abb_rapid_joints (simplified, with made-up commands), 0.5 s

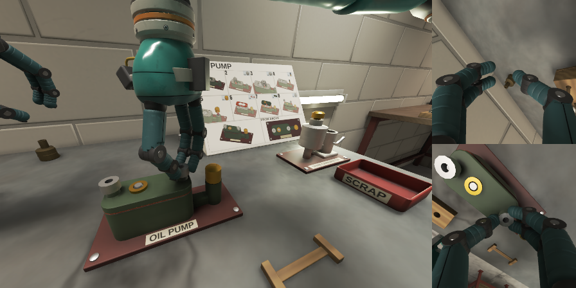R joints 99 28 -70 104 -92 93 -62, 377 48 912, -3 0 -100, 93 -38 -3, 9, tips 0 -13 145, 12 13 146, -12 13 146. L joints 80 98 -60 138 -115 72 -129, 459 318 984, 55 9 -83, -80 32 -50, 23, tips 0 21 145, 12 -20 147, -12 -19 146. Torso joints 446. Base. Camera 197 -1 1022, 92 -1 -39, -2 -100 0
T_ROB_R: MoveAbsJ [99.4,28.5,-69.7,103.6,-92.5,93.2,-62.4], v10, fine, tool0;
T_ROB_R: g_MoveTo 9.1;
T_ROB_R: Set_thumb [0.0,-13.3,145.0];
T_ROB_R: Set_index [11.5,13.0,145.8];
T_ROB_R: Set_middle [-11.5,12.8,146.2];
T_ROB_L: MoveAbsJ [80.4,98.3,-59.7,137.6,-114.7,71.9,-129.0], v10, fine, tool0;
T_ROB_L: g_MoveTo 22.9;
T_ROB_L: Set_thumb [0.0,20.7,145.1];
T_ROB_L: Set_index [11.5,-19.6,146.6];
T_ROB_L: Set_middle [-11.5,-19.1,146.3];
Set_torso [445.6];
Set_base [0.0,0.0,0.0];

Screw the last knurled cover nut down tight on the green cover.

T_ROB_R: MoveAbsJ [98.6,28.0,-68.8,103.1,-93.4,94.4,1.8], v10, fine, tool0;
T_ROB_R: g_MoveTo 0.0;
T_ROB_R: Set_thumb [0.0,9.7,133.0];
T_ROB_R: Set_index [11.5,-4.4,139.0];
T_ROB_R: Set_middle [-11.5,-4.6,139.1];
T_ROB_L: MoveAbsJ [80.4,98.2,-59.7,137.6,-114.8,72.0,-129.0], v10, fine, tool0;
T_ROB_L: g_MoveTo 22.4;
T_ROB_L: Set_thumb [0.0,20.8,145.1];
T_ROB_L: Set_index [11.5,-19.4,146.6];
T_ROB_L: Set_middle [-11.5,-18.4,146.5];
Set_base [0.0,-0.1,0.0];
